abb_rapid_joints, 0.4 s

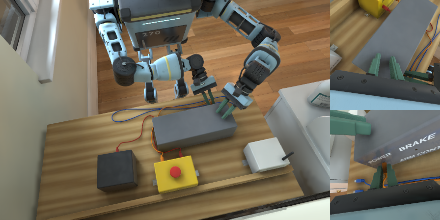R joints 111 -5 -100 94 -152 78 116, 515 166 53, 73 27 -63, 6 -94 -34, 12. L joints 93 44 -53 94 -93 72 -24, 604 176 116, 27 -56 -78, -90 -43 -1, 24. Torso joints 361. Base. Camera 989 -84 869, -51 3 -86, 16 98 -6
T_ROB_R: MoveAbsJ [110.7,-5.0,-99.8,94.5,-151.7,77.7,116.0], vmax, fine, tool0;
T_ROB_R: g_MoveTo 11.5;
T_ROB_L: MoveAbsJ [93.5,44.1,-53.4,94.1,-93.4,71.9,-23.9], vmax, fine, tool0;
T_ROB_L: g_MoveTo 24.3;
Set_torso [360.9];
Set_base [0.0,0.0,0.0];

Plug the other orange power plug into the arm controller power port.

T_ROB_R: MoveAbsJ [110.7,-5.0,-99.5,91.3,-151.9,75.5,114.5], vmax, fine, tool0;
T_ROB_R: g_MoveTo 0.0;
T_ROB_L: MoveAbsJ [92.7,43.4,-54.6,93.1,-94.6,71.8,-24.3], vmax, fine, tool0;
T_ROB_L: g_MoveTo 24.7;
Set_base [0.1,0.1,0.0];
